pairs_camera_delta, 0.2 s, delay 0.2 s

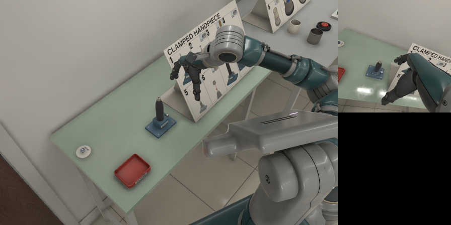R 50 -81 882, -12 73 67, -56 -61 56, 96, tips 15 -12 123, 24 105 124, 6 106 125, -10 40 67, -21 39 59. Base. Camera 864, -3 -64 -77

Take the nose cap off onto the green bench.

position x=-25 y=+16 z=-23 rotation rx=+4.0 ry=+4.5 rz=-2.7 thumb thumb_x=+0 thumb_y=+0 thumb_z=+0 index index_x=-1 index_y=+0 index_z=+0 middle middle_x=+0 middle_y=+0 middle_z=+0 ring ring_x=+0 ring_y=+0 ring_z=+0 little little_x=-1 little_y=+0 little_z=+0 | base forward=+0 left=+0 turn_left=+0.0
